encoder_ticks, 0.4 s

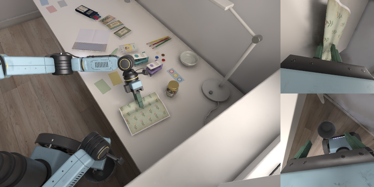R joints 59 -14 -68 54 -131 94 -118, 449 120 -9, 0 0 -100, 0 -100 0, 110. L joints 31 42 -10 70 80 -76 30, 552 389 35, 43 -56 -71, 44 -56 70, 24. Torso joints 188. Camera 597 0 758, -6 53 -85, 98 18 4
2720,1883,1271,2667,553,3115,700,110,2403,2531,1934,2845,2959,1179,2387,24,188

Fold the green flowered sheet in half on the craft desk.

2720,1883,1271,2667,553,3115,700,110,2426,2604,1909,2897,2951,1103,2245,86,188
